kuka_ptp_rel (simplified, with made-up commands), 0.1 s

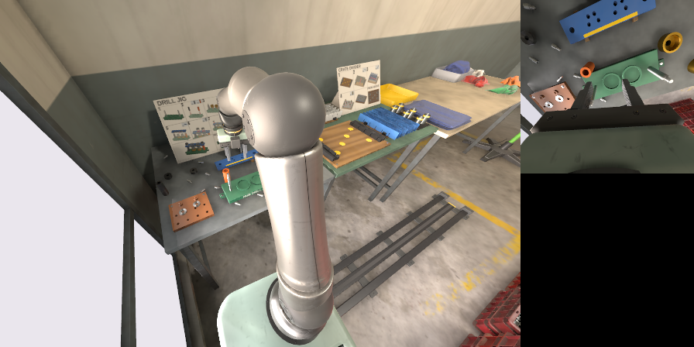R joints -11 16 -12 99 3 63 8, 532 10 150, 4 -1 -100, -16 -99 1, 54. Torso joints 407. Base. Head -22 46. Camera 7 120 599, 64 -26 -72, -37 -93 0

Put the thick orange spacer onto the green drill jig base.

PTP_REL {A1 -0.95, A2 2.32, A3 0.60, A4 -1.11, A5 0.36, A6 -0.21, A7 1.54}
